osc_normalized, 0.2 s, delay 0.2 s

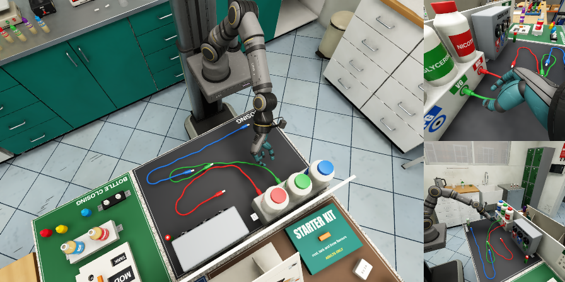R 623 -56 96, 64 27 -71, 14 -96 -24, 14, tips 13 20 104, 13 58 105, 6 36 63. Base. Camera 840 -330 899, -43 14 -89, 43 90 -6

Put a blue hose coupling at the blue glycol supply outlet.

[-0.098, -0.014, 0.009, -0.032, -0.017, 0.182, 0.64, 0.000, 0.000, 0.000, 0.000, 0.000, 0.000, 0.000, 0.000, 0.000, 0.000, 0.000, 0.000]
